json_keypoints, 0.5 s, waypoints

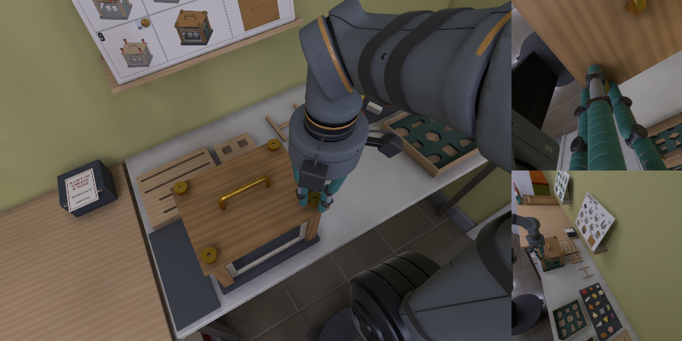R 375 99 212, -1 0 -100, 98 18 -1, 25. Base. Camera 192 273 670, 53 -19 -82, -46 -89 -9
{"arm": {"points": [375.5, 98.6, 331.5, 352.5, 95.2, 211.7, 396.9, 103.2, 211.4]}, "base": [0.0, 0.0, 0.000]}

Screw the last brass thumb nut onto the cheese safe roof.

{"arm": {"points": [376.3, 99.0, 331.0, 368.5, 107.3, 211.1, 381.1, 91.7, 210.9]}, "base": [-0.3, 0.0, 0.000]}
